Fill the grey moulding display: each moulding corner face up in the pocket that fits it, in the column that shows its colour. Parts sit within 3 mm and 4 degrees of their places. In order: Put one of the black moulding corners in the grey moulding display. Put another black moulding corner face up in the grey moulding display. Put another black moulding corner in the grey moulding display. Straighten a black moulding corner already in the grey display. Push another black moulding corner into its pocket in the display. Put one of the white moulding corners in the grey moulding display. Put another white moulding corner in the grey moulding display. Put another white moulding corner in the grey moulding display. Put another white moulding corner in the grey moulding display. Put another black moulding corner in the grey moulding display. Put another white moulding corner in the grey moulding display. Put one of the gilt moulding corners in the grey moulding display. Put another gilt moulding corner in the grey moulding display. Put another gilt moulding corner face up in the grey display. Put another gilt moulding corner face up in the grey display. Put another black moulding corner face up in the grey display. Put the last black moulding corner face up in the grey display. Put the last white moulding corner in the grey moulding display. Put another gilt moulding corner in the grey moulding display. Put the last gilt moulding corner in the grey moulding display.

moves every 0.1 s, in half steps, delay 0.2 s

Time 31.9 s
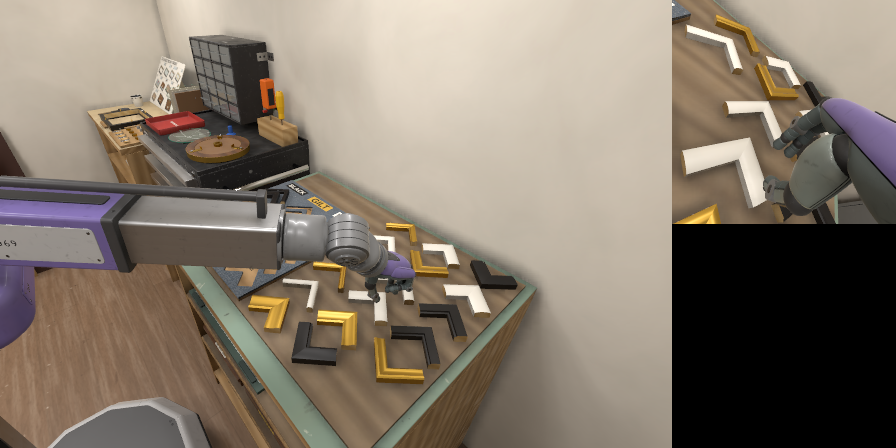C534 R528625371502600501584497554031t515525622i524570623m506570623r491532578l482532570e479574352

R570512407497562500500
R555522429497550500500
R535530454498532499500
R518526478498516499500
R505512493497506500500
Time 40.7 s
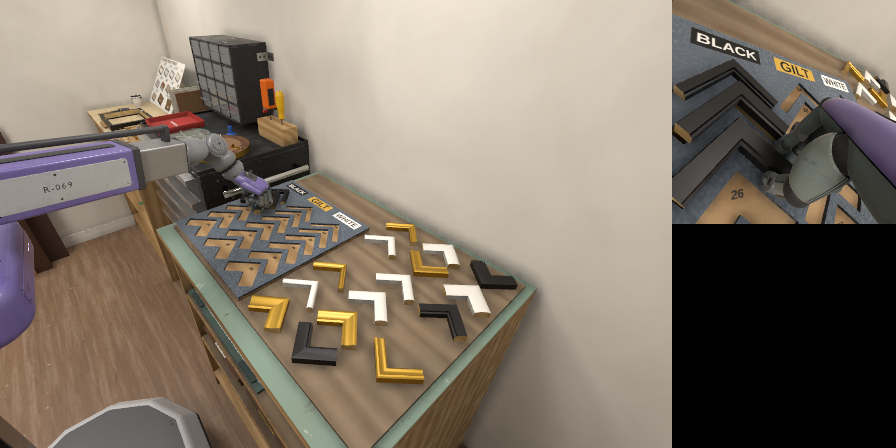C534 R438636474495600501600504506018t517528624i521563623m504560623r491532578l482532570e400580447

Rt500499500i499500500m500501500
Ri500501500
Rt500495499i500505500m499506500
Rt499497499i502506500m501508500
Rt498500499i503505501m502509500
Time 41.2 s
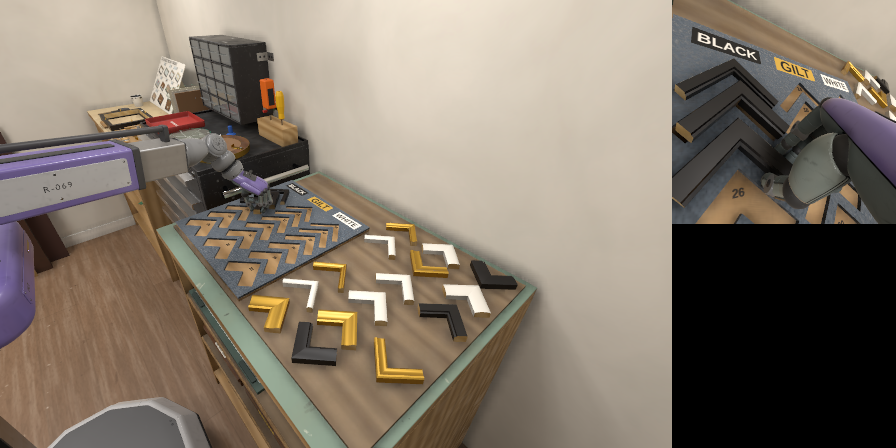C534 R438636474495600501600504506021t517527624i520564623m504562623r491532578l482532570e400580447

Rt498502499i503502500
R501492496t499501499i502501500m502506500
R501480496i501500500m502504500
R501466496m501499500
R501456496m500497500
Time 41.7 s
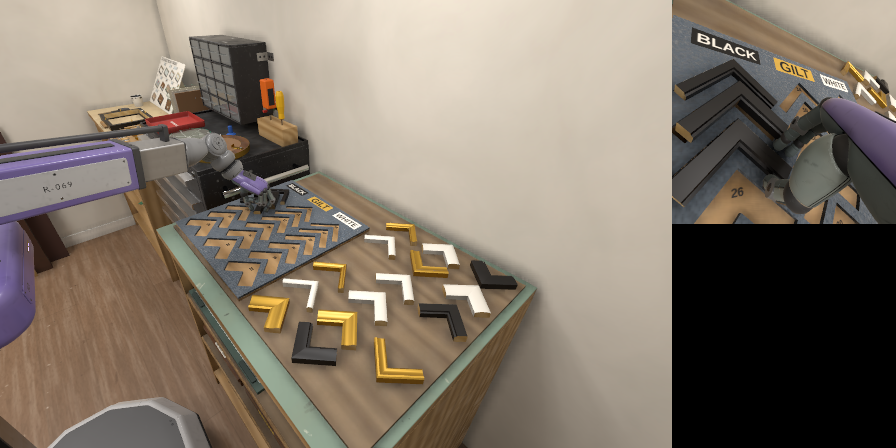C534 R438635473495600501600505506031t515525622i523570623m506573623r491532578l482532570e400580447

R515456506501504496500
R537460524500512493500m500498500
R546480532499514492500
R543500530499512492500
R527506517499508494500
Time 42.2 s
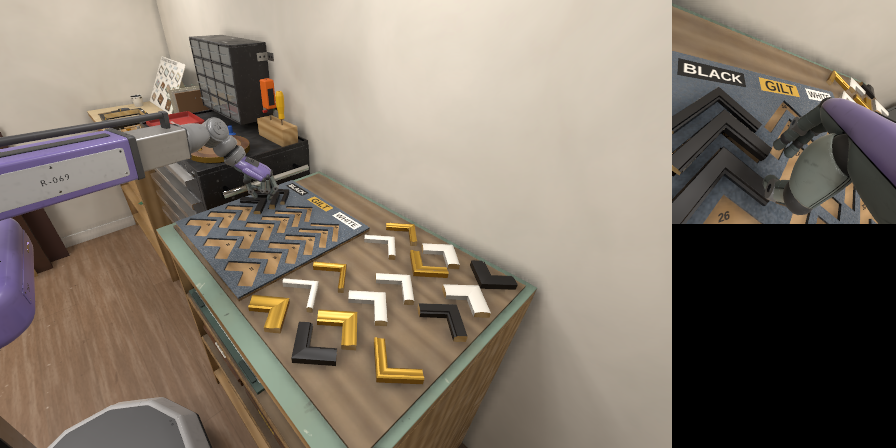C534 R443625477499600501600501501030t515525622i524570623m507570623r491532578l482532570e402572449

R511502505
hold
hold
hold
Ri500498500
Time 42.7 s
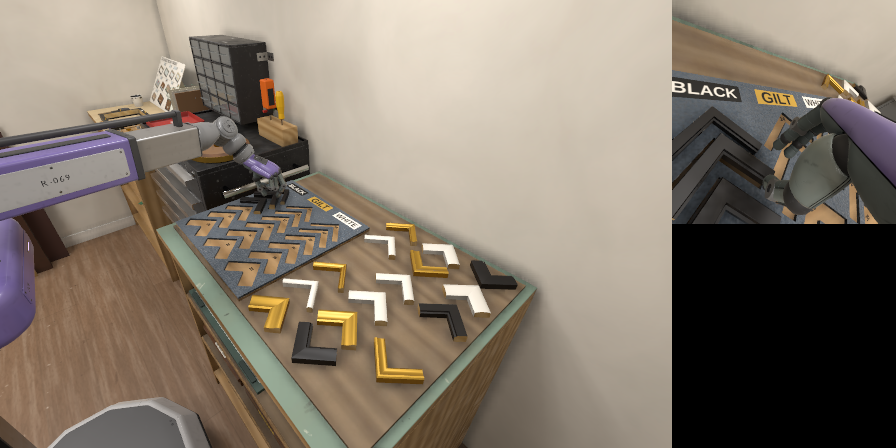C534 R448626480502600500600498496029t515525622i524570623m507569623r491532578l482532570e406574456

Rt500501500
Rt500507498i500495499m500497499r500499498l501500499
Rt500502500i500499500m500498500r500499500l500500501
Rt500503500i500498500r500500499l501500500
R502504497t499497501i500501500m500501501r499500500l500500501
R502516497t500499500i500501500m500500501
R500522497
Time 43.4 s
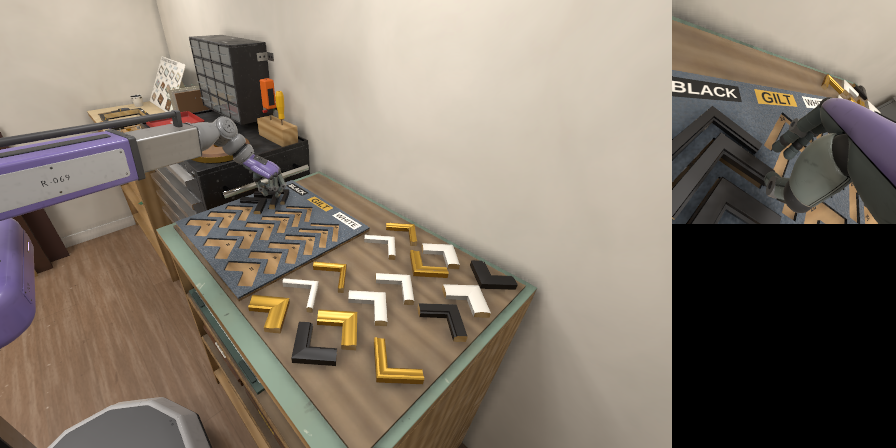C534 R448626480502600500600498496023t515529622i524566623m507568623r492531578l482532570e406574456

R500524497502502501500m500499500
R500522497r501500500
R500520497
R500518497
R501514498
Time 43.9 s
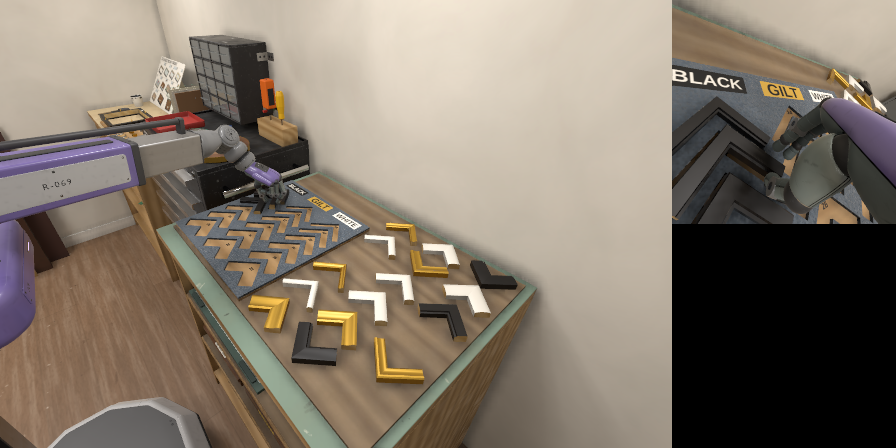C534 R448632480501600500600499495025t515528621i524567623m507567623r491531579l481532570e406578456

hold
hold
R500498497t500501501i498499500m498499500
Rt501508501i498494500m497492500
hold
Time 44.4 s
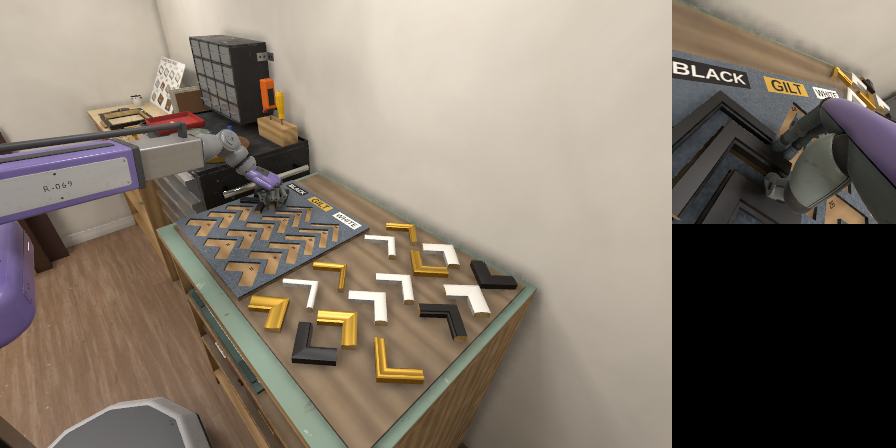C534 R448635480501600500600499495025t515528622i524567623m507567623r492531579l482532571e406581456

Ri499494499
Rt500507499i499494499m500494499
Rt501510497i499491498m501492498
Rt501513496
Rt501516494i499490498
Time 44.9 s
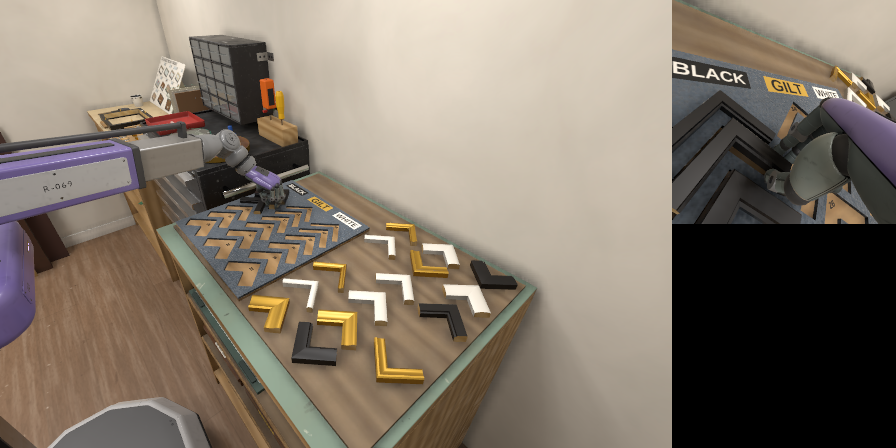C534 R448635480501600500600499495014t516532623i521562623m504561624r492531579l482532571e406581456

Rt501518493i499490497
Rt501519493
hold
hold
R500480497
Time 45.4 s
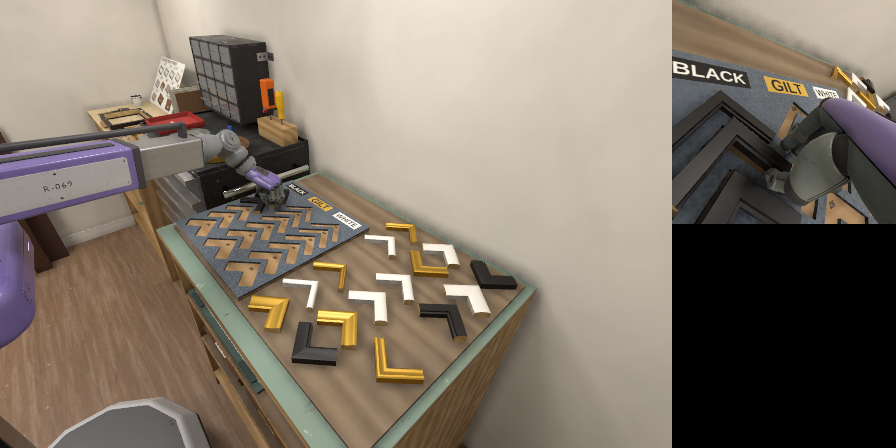C534 R448635480501600500600499495013t516533623i520561622m504560624r492531579l482532571e406581456

R500464497499498502500
R498474499500494503500
R496492502502492504500
hold
hold
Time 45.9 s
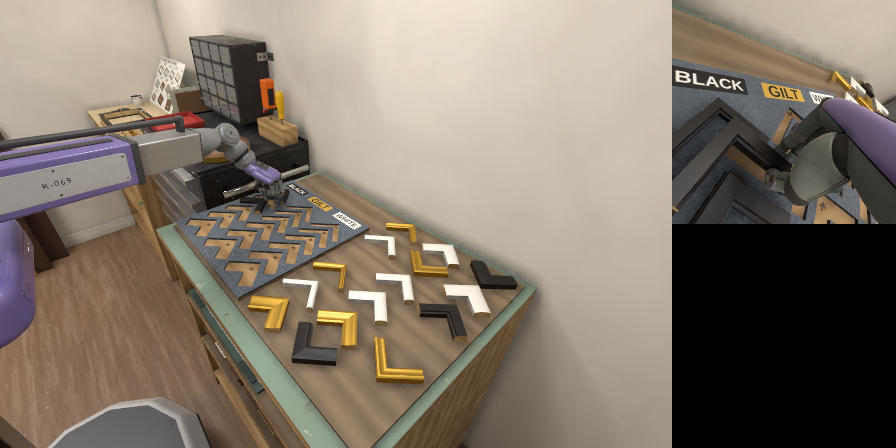C534 R448630480500600500600500498013t516533623i520561622m504560624r492531579l482532571e406577456

hold
R501508498497500500500
R501518498496500499500
R498520499
R498514499
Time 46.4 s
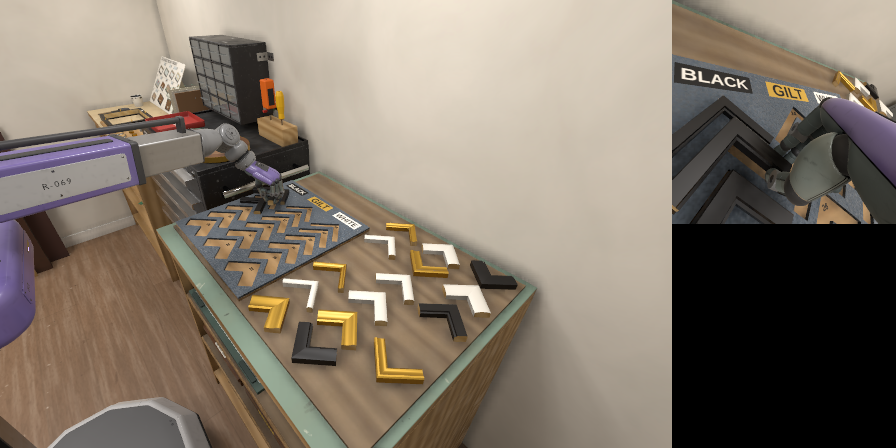C534 R448632481499600499600501499013t516533623i520561622m504560624r492531579l482532571e407578456

R500510497
R500506497
R500502497
hold
hold
